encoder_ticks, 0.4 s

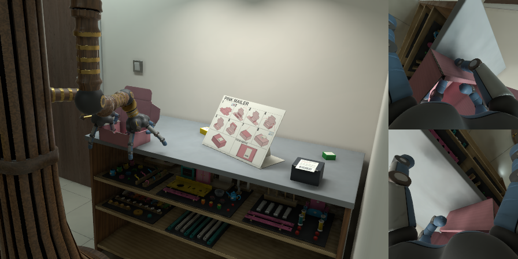R joints -15 -7 -7 93 -21 -73 -62, 544 -144 845, 35 -22 -91, 7 98 -21, 195, tips 0 -117 175, 140 0 160, -2 146 156, -34 0 124. L joints -15 -11 -7 96 -22 -63 -68, 551 134 851, 48 14 -87, 5 98 19, 8, tips 0 18 182, 141 0 160, 0 -10 178, -33 0 132. Torso joints 642. Base. Camera -819 -1174 1447, 84 46 -29, 49 -87 4
1873,1969,1968,3110,1805,1222,1343,195,0,-117,175,140,0,160,-2,146,156,-34,0,124,1883,1926,1964,3139,1799,1336,1275,8,0,18,182,141,0,160,0,-10,178,-33,0,132,642,0,0,2048

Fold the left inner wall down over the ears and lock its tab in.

1857,1989,1947,3061,1742,1194,1376,195,0,-117,175,140,0,161,5,137,164,-34,0,124,1884,1923,1967,3146,1804,1336,1266,0,0,-7,168,141,0,160,0,1,172,-33,1,132,641,0,0,2048
